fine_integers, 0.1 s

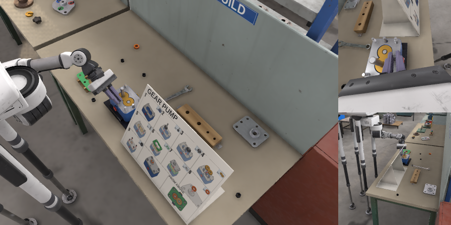R 534 1 93, 20 -74 -65, -97 -26 0, 8. Base. Camera 247 -644 998, 38 42 -82, 77 -63 3
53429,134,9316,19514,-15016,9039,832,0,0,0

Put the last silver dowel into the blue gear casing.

53537,-78,8429,19656,-15093,8832,27,6,-11,-1
